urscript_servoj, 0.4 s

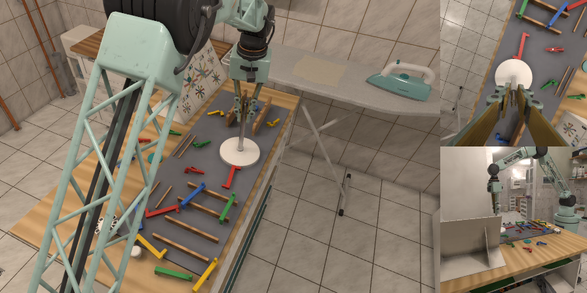R joints 10 38 80 0 62 166, 893 -151 1047, 0 0 -100, -6 100 0, 17. Torso joints 60. Base. Camera 70 -247 1726, 68 15 -72, 24 -97 3
servoj([0.1738, 0.6715, 1.3927, 0.0018, 1.0752, 2.9054])
rq_move(230)
set_torso([0.060])
set_base([0.000, 0.000, 0.0000])

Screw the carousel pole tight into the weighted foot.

servoj([0.1735, 0.6716, 1.3924, 0.0011, 1.0756, 2.9272])
rq_move(208)
set_base([0.000, 0.000, 0.0002])
